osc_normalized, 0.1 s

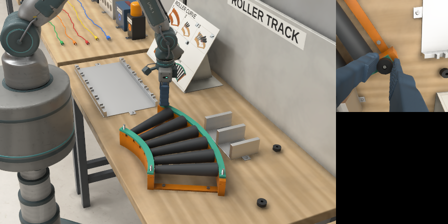R 455 -242 933, 0 1 -100, 62 79 1, 26. Base. Camera -552 -1433 1838, 56 64 -52, 77 -64 3

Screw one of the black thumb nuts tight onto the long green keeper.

[0.008, -0.014, 0.000, -0.002, 0.004, -0.344, 0.99, 0.000, 0.000, 0.000]
